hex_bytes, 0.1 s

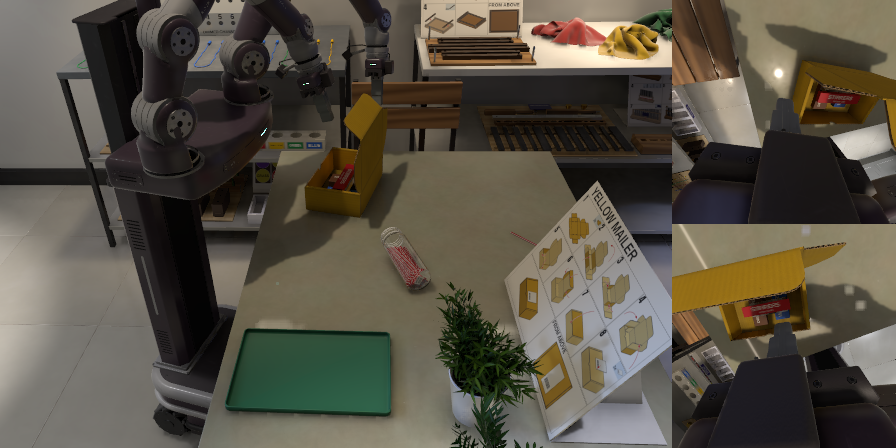R -40 618 1383, 28 96 -6, -30 3 -95, 0. L 102 685 1631, 0 97 -26, -29 -25 -92, 0. Base. Camera 1628, -2 57 82, 100 3 0

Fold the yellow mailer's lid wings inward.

85694081C8557AD808FFF8A1841815800800800FFF800800800
